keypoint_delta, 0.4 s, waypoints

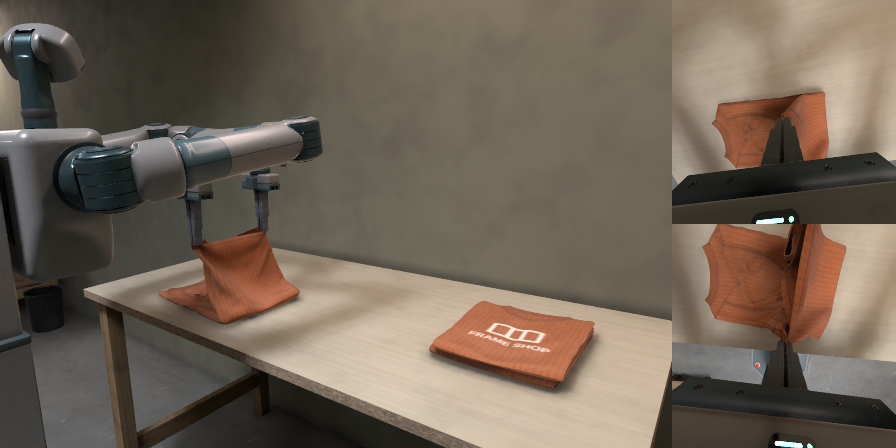R -395 290 1301, 0 100 0, 75 0 -67, 3. L -236 291 1475, 0 100 0, 74 0 -67, 2. Base. Camera 503, -1 19 98, 100 3 0

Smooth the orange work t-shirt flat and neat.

R500500500503500497496500503 L500500500496500503503500497 B500570500
